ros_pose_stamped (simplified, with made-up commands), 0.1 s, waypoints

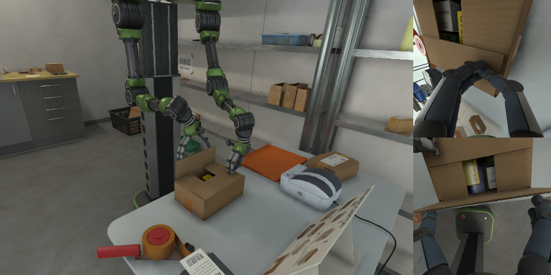R 483 -84 187, 21 3 -98, 15 -99 0, 126, tips 0 -89 137, 12 88 138, -12 88 138. L 599 42 117, 12 -52 -85, -18 83 -53, 0, tips 0 2 143, 12 -4 147, -12 -4 147. Base. Camera 1298 -577 666, -76 52 -39, 55 84 4
right_pose: {position: {x: 0.4830, y: -0.0836, z: 0.1870}, orientation: {x: -0.992, y: -0.076, z: -0.104, w: 0.007}}
right_gripper: {position: 0.1261}
right_thumb: {thumb_x: 0.0000, thumb_y: -0.0892, thumb_z: 0.1366}
right_index: {index_x: 0.0115, index_y: 0.0879, index_z: 0.1383}
right_middle: {middle_x: -0.0115, middle_y: 0.0875, middle_z: 0.1382}
left_pose: {position: {x: 0.5993, y: 0.0421, z: 0.1173}, orientation: {x: -0.101, y: 0.956, z: -0.274, w: 0.032}}
left_gripper: {position: 0.0000}
left_thumb: {thumb_x: 0.0000, thumb_y: 0.0020, thumb_z: 0.1426}
left_index: {index_x: 0.0115, index_y: -0.0038, index_z: 0.1467}
left_middle: {middle_x: -0.0115, middle_y: -0.0039, middle_z: 0.1466}
base: {forward: 0.0000, left: 0.0000, turn_left: 0.000}

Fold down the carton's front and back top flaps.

right_pose: {position: {x: 0.5249, y: -0.0745, z: 0.1680}, orientation: {x: -0.991, y: -0.085, z: -0.103, w: 0.009}}
right_thumb: {thumb_x: 0.0000, thumb_y: -0.0893, thumb_z: 0.1365}
right_index: {index_x: 0.0115, index_y: 0.0882, index_z: 0.1381}
right_middle: {middle_x: -0.0115, middle_y: 0.0879, middle_z: 0.1380}
left_pose: {position: {x: 0.5980, y: 0.0416, z: 0.1096}, orientation: {x: -0.109, y: 0.956, z: -0.271, w: 0.032}}
left_thumb: {thumb_x: 0.0000, thumb_y: 0.0023, thumb_z: 0.1429}
left_index: {index_x: 0.0115, index_y: 0.0014, index_z: 0.1438}
left_middle: {middle_x: -0.0115, middle_y: 0.0016, middle_z: 0.1450}
base: {forward: 0.0002, left: -0.0007, turn_left: 0.000}
